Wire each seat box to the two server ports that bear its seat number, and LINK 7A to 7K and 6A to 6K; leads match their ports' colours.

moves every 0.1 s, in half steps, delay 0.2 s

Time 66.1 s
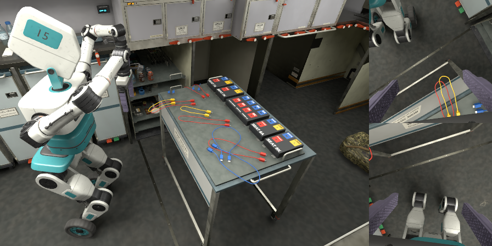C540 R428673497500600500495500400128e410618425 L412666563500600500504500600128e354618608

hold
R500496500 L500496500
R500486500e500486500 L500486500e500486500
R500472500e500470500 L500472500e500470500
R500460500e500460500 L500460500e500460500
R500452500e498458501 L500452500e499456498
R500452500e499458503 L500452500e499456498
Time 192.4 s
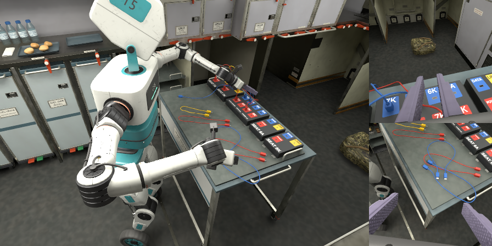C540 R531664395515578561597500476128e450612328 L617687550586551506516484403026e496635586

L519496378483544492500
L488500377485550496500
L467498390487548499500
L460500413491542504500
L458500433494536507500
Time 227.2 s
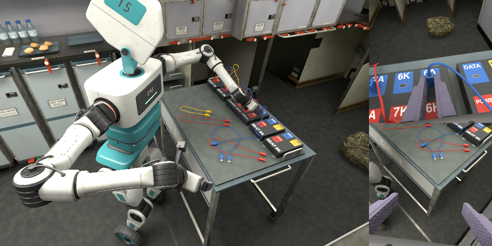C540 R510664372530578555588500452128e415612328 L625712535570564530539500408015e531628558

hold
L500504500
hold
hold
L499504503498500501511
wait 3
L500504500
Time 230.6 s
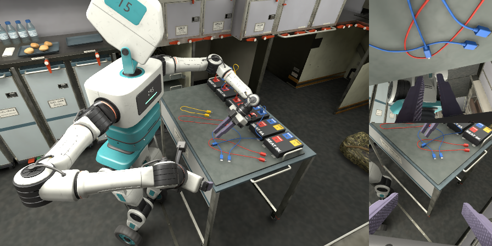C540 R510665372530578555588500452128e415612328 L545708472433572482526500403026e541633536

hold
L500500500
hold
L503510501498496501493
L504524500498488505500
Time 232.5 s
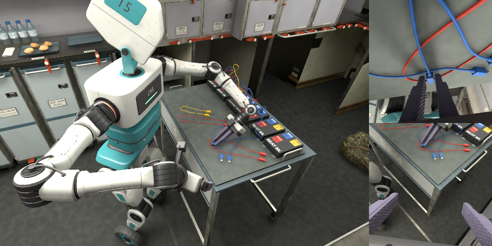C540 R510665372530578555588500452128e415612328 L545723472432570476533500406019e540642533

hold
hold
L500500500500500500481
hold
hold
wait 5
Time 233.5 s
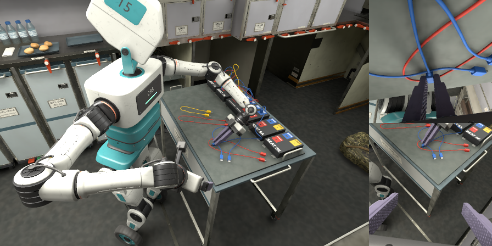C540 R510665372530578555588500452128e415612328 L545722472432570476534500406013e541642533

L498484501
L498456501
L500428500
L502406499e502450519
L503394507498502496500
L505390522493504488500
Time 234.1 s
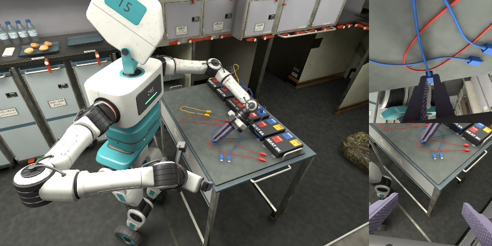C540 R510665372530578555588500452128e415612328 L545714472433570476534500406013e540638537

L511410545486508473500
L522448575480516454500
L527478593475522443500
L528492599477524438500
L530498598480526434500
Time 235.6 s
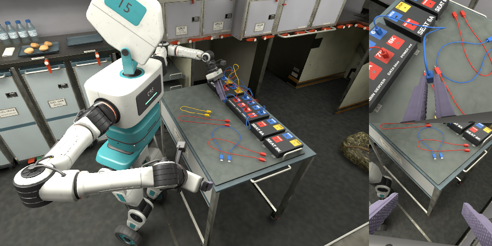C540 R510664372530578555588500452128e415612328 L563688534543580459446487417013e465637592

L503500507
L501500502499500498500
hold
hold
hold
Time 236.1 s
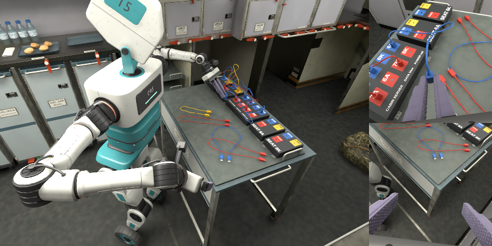C540 R510665372530578555588500452128e415612328 L564688539556572459441500420013e456640591

hold
B500500497
B500500487
B500500473
R499500498 L499500498500502500500 B500500460
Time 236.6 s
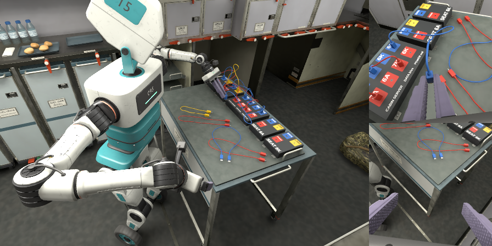C540 R510665372530578555588500452128e414612328 L565688539555572459441500420013e456640590

L501500497 B500500448
B500500439
R497500499 B500500433
L499498498 B500500429
B500500428
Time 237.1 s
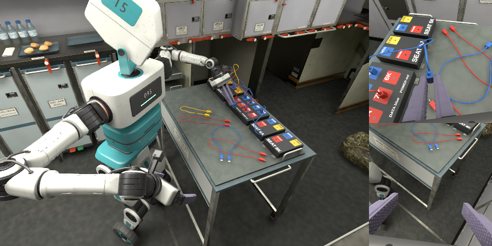C540 R493664360539578549579500438128e392612332 L575689516547572450427500431013e477640585

L500500500 B500500430
B500500436
B500500443
B500500453
R503500501 L499500503 B500500466
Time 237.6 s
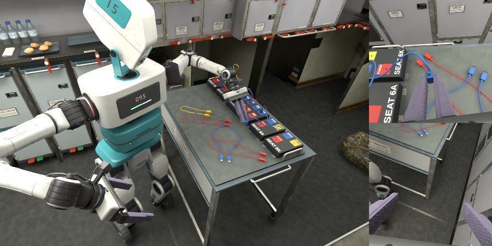C540 R463665347551578537559500420128e358612348 L584688475532572439412500453013e508640568

B500500479
hold
R502500499 L501500502
hold
hold
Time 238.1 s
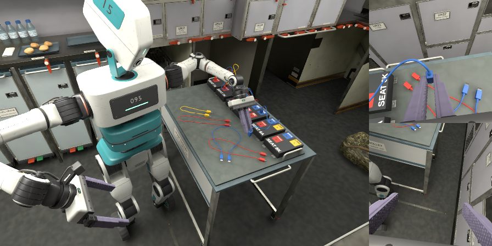C540 R450664345555578531550500413128e345612357 L584688458525572436407500463013e519640559

hold
hold
hold
R500498500 L500498500
Re500508500 Le500510500
Re501516502 Le500520500
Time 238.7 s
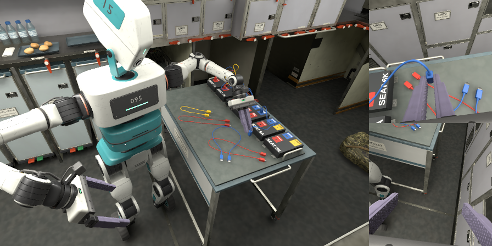C540 R450664345554578531550500413128e346612357 L584688459525572436407500463013e518640559

Re501520502 Le500526500
Re503522501 Le502530499
Re503524501 Le504534498
Re503526501 Le506536498
Re504526500 Le506536498
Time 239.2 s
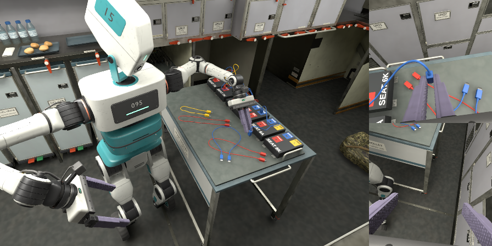C540 R450664345554578531550500413128e346616357 L584688459525572436407500463013e519645559

Re504526500 Le506536498
Re504526500 Le507534497
Re504524500 Le507534497
Re504522500 Le509532496
R500502500e504520500 L500500500e507526497
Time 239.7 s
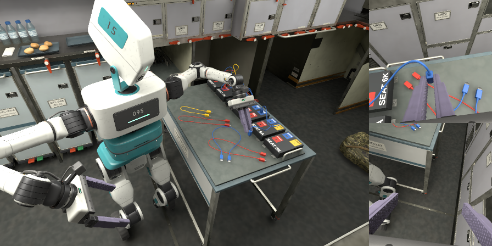C540 R450664345554578531550500413128e347623357 L584688459525572436407500463013e520655559

Re504514500 L500502500e506520498
Re503508501 Le504512498
hold
hold
hold
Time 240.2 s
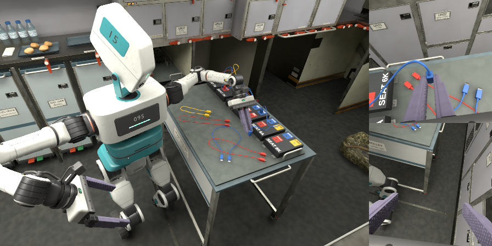C540 R450664345554578531550500413128e348628357 L584688459525572436407500463013e522662558

hold
L518502521
L539500544
L556500563e494508502
L567500573e503512497
L573500582500498500500e510506493
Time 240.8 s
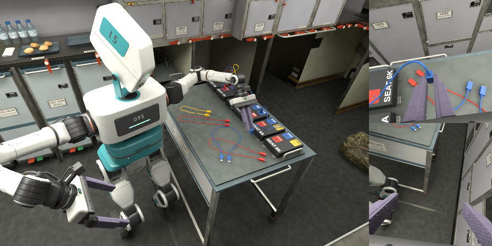C540 R450664344554578531550500413128e348628357 L588688464525572436407500463013e521662558

L577502586e515494494
L578502588e522492490
L580500587502498499500e532490484
L580500587e541488478
L580502587e543484473
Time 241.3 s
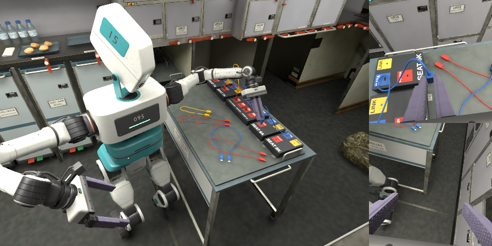C540 R450665345554578531550500413128e348628357 L608689486525572435407499463013e524662557

L579512586501496497500e549484468
L575526581
L559546566
L542562545
L524562525
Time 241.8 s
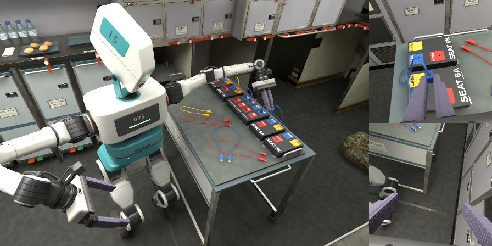C540 R450664345555578531550500413128e348628357 L629691510526571435407499462013e538658548

L508550509
L501526502
L500508500
hold
L500500500
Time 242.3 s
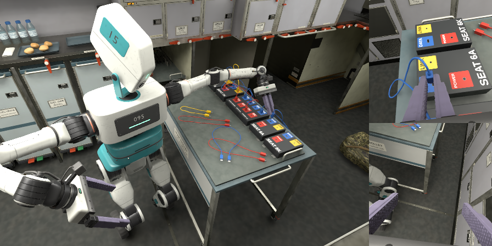C540 R450664345554578531550500413128e348628357 L634704517527572436408500461013e543657544

hold
L500502500
L498512494
L496522491498500501500
L496522495
L499516498
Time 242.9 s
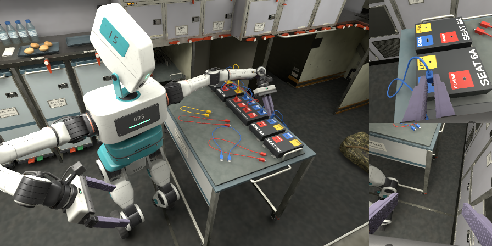C540 R450664344554578531550500413128e348628357 L634706516527572436408500461013e543657544

L500512500
L500510500
L500514500
L499518503503500501500
hold
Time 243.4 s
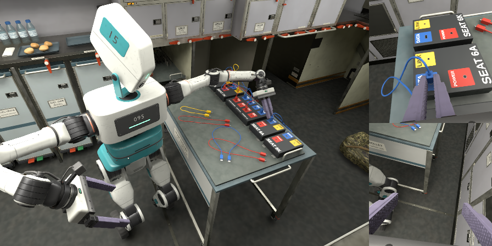C540 R450664345554578531550500413128e348628357 L634710515527572436408500461013e542658544

hold
hold
L498530505507498506500
L497546508509498507500
L496552511512500508500
L495558513515500509500
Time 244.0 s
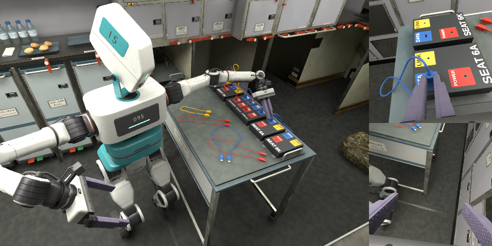C540 R450665344555578531550500413128e348628357 L634712515527572436408500461013e542658544

L495560513
L495558513513502510500
L496538511509502507500e504508498
L498516505506500504500
L499502503501500502500
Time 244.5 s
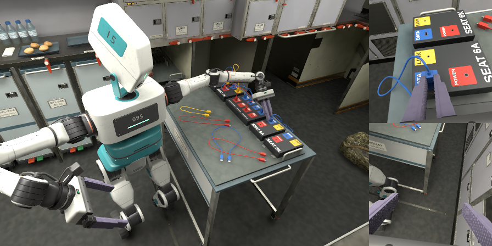C540 R449665344555577532550500413128e348628357 L634713515528572436408500461013e544658543

L500490500500500500500
L500492500
L498496501
hold
hold
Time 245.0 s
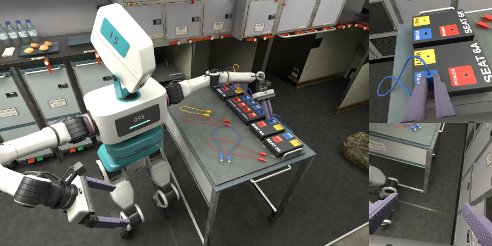C540 R450665345554578531550500413128e348628357 L634713515527572436408500461013e542659544

L499498503500500500513
hold
hold
hold
hold
hold
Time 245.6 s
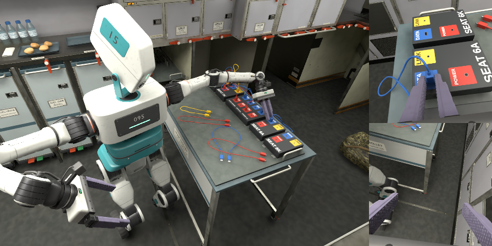C540 R450664345554578531550500413128e348628357 L634713515527572436408500461026e542659544

L499496503
L492478517
L485454531499500503500
L480426530498498505500
L476406515498494512500
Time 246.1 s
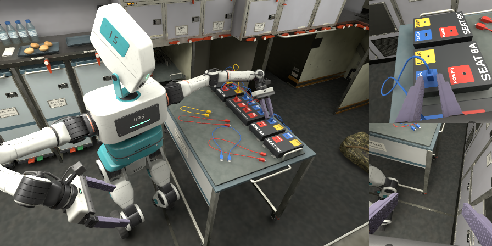C540 R450664345554578531550500413128e348628357 L633709518527572436408500461026e541659545

L465412485496484526500e488486512
L455428456491474539500e484496513
L449450444490468546500
L445470439491464550500
L442484436492462552500
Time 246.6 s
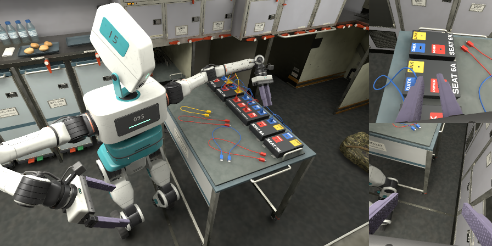C540 R450664344554578531550500413128e348628357 L623687515520574436418478448026e538655548

L439494435493462553500
L439500435494460555500e487500510
L439500431495458554500e486504508
L437500431498456555500
L437500431498456555500
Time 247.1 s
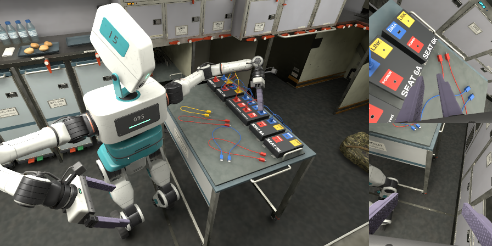C540 R450665345554578531550500413128e348628357 L607685497507577436462443427026e532655553

L437500431500454555500
L437500431502454554500
L436500432503454551500e495492504
L436500432505454550500e495496504
L437502431505452550500e497492503
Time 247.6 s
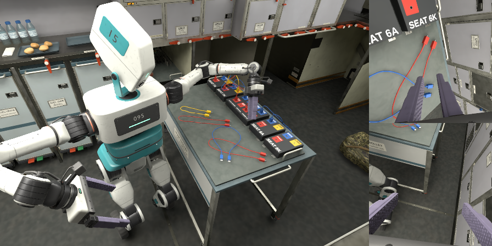C540 R450665345554578531550500413128e348627357 L590685478495577437527440424026e530652555

L437506431504450549500e498488501
L437516431506448548500e496486502
L437528431507448545500e500488500
L437544431507446545500
L442560436507448545500
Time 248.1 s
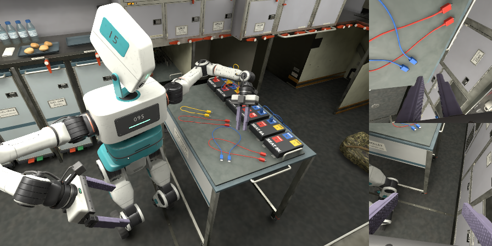C540 R450664345554578531550500413128e348628357 L572688459490577437580469449026e529649555

L458576455507458536500
L476586475504470524500
L489576490501484513500
L499554498e506506498
L501528502
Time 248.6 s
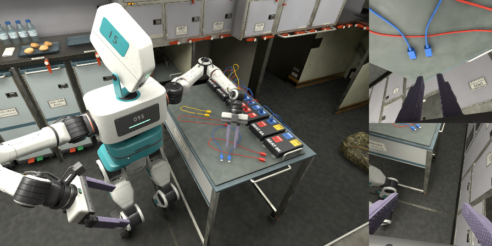C540 R450665344554578531550500413128e348628357 L561707446489577437599500483026e531645554

L501508502
L501502502
hold
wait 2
L505516502
L508534503500502500500
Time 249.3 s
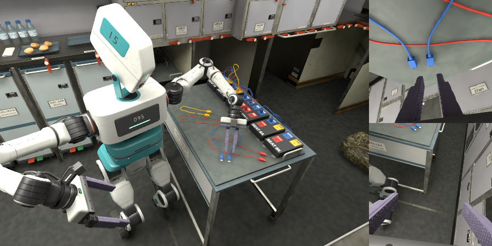C540 R450664345554578531550500413128e348628357 L561712446489576436599500484026e532646553

L507542501
L503540503
L501532502
L500522500
L500512500502500499500
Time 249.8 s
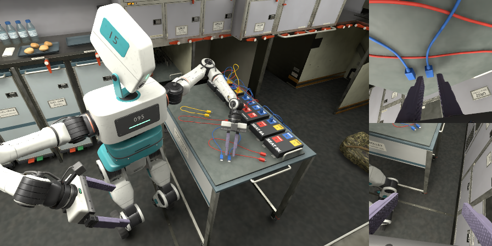C540 R450664345554578531550500413128e348628357 L562720447489576437598500483026e534646551

hold
hold
L500500500500500500474
hold
hold
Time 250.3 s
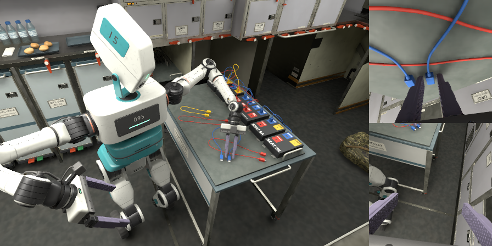C540 R450664345554578531550500413128e348628357 L562723446489577437598500483026e535646551

hold
L500494500
L500470500
L500440500
L500414500e479502518
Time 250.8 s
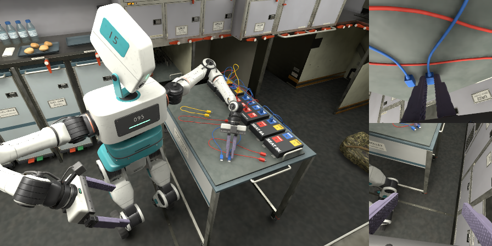C540 R450664345554578531550500413128e348628357 L562723446489577437598500483015e535646551

L501396502e483506512
L507388510503502497500e487502510
L513390525507504491500e492502506
L530410554513508479500
L549440581520514470500
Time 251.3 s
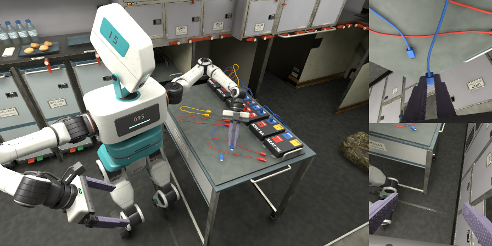C540 R450665345554578531550500413128e348628357 L563699448490578438598499483015e531646554

L558472597525518463500
L562494606529518461500e475496513
L562500608532518462500e470498517
L564500607533518461500e471494515
L564502607536520462500e472488512
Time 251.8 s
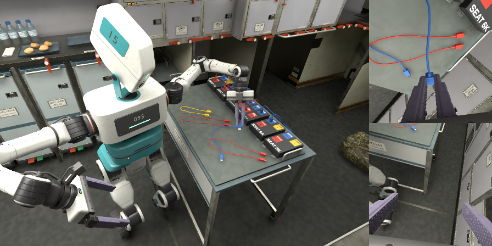C540 R450665344554578532550500413128e348628357 L575685470507589455592476468015e525645557

L562502608537520464500e469490514
L562502608539520465500e467492514
L562500608540520467500e470490511
L562500608541520469500e466492513
L562502608543518468500e467490510
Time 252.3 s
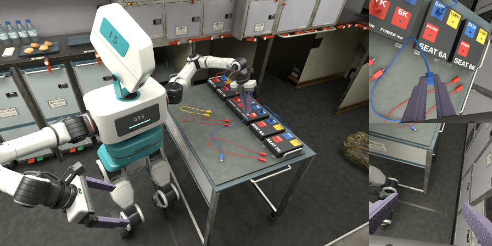C540 R450664345554578531550500413128e348628357 L592685500533593482572463441015e517643561

L562506606544518470500e467492510
L561514604544518472500e469494509
L561526604547518473500e473496508
L556538598548516475500
L544556577541512480500
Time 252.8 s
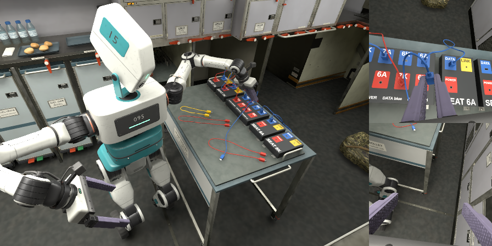C540 R450664344554578531550500413128e348628357 L609686530556582510550476417015e508640563

L531568552533508486500
L517566525520506491500
L504554505
L499530498
hold
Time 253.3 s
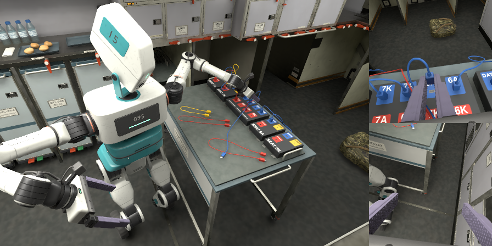C540 R450664345554578531550500413128e348628357 L620701549570565529538500408015e507642564

hold
hold
L496514502
L495526504
L497524503
